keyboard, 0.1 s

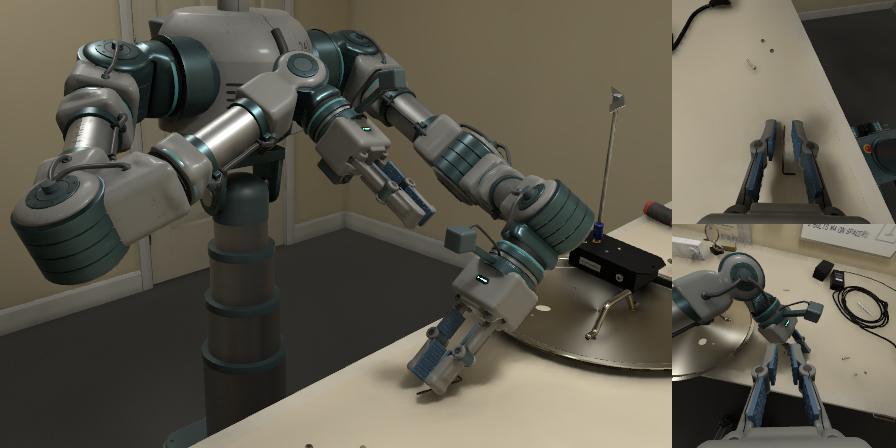R 94 238 737, 64 57 -52, -54 -15 -83, 16. L 110 388 643, -63 69 -35, -48 1 88, 20. Base. Camera 414, 1 33 94, 100 -2 0

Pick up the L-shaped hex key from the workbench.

-
